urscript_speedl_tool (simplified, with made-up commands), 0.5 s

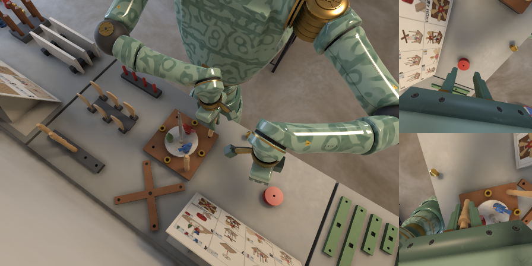R 84 681 330, 19 97 -13, -54 0 -84, 18. L 204 603 143, 20 98 -10, 36 2 93, 38. Base. Camera 832, 4 92 40, 100 -5 0

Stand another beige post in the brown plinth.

right: speedl(in_tool([-0.008, -0.001, 0.014, 0.00, 0.00, 0.00]), a=5)
right: rq_move(255)
left: speedl(in_tool([0.000, 0.000, 0.000, 0.00, 0.00, 0.00]), a=5)
left: rq_move(167)
set_base([0.000, 0.000, 0.000])
